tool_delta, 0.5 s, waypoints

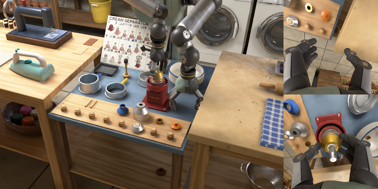R 73 832 1364, 0 100 4, 45 -4 89, 54, tips 0 -35 145, 23 30 146, 0 37 147, -23 29 146. L 176 806 1057, 1 100 1, 99 -1 -14, 76, tips 0 47 145, 23 -45 146, 0 -47 147, -23 -45 146. Base. Camera 1010, 0 58 82, 100 1 0

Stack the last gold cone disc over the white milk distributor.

R500501504500500500486t500500500m500499500 L500500500500500500501t500499500i500501500m500500500r500501500 B500500500
